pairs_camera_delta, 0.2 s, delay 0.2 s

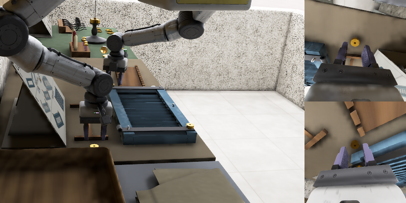R -165 -90 1762, -9 93 36, 99 13 -9, 40. L -178 103 1252, -9 93 36, -97 -1 -23, 40. Base. Camera 1412, 9 -93 -36

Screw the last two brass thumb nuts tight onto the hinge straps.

R: position x=-5 y=+26 z=+9 | L: position x=-3 y=+25 z=+11 | base forward=+0 left=+0 turn_left=+0.0
